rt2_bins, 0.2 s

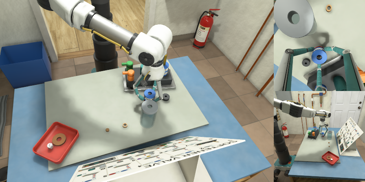R 586 83 838, 0 0 -100, -96 -27 0, 41, tips 0 -27 198, 23 13 199, -24 13 199. Base. Camera 1054 -147 1484, -61 23 -76, 30 95 5

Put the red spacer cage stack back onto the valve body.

0 118 135 160 128 128 151 217 128 128 128 128 128 128 128 128 128 128 128 128
